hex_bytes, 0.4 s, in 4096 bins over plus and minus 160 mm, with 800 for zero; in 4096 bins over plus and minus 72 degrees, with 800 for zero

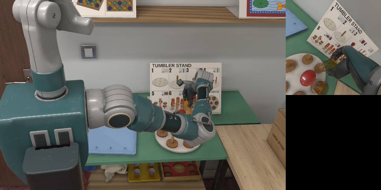R 261 793 1114, 1 100 -2, -16 2 99, 40, tips 14 18 124, 23 73 126, 6 73 125, -10 43 56, -22 42 51. Base. Camera 1867, 2 56 83, 100 -4 0

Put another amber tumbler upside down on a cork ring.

806820A36800800800BCC800800800800800800800800800800800800800800800800800800
